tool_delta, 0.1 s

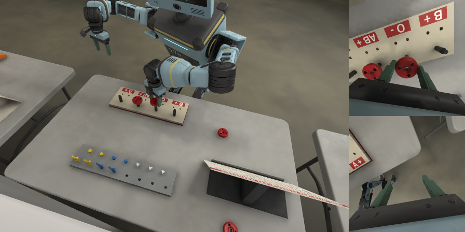R -405 606 971, 0 100 0, -86 0 52, 80. L -64 685 636, 1 100 -1, 69 -1 -72, 56. Base. Camera 788, 4 79 62, 100 -6 0

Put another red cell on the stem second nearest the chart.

R500500500 L500501504500500500490 B500500500
